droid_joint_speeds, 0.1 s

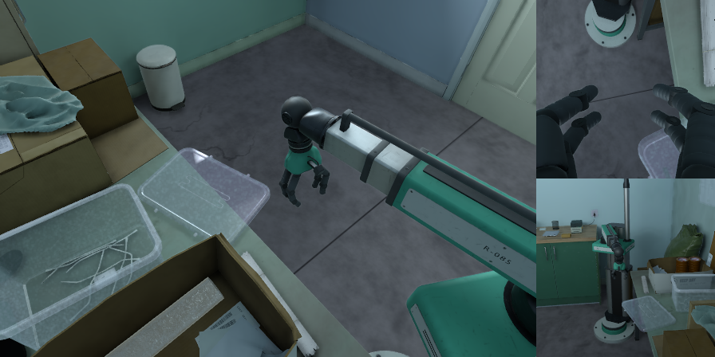R joints -35 49 90 4 -106 -72, 492 329 158, -26 -11 -96, -31 95 -2, 63, tips 18 -40 147, 18 40 146, -18 40 146, -18 -40 146. Torso joints 889. Camera -62 550 931, 62 -13 -77, -20 -98 0

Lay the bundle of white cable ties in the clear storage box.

[-0.39, -0.032, -0.034, 0.17, -0.12, 0.34, 0.49, 0.000, 0.000, 0.000, 0.000, 0.000, 0.000, 0.000, 0.000, 0.000, 0.000, 0.000, 0.000, -0.009]
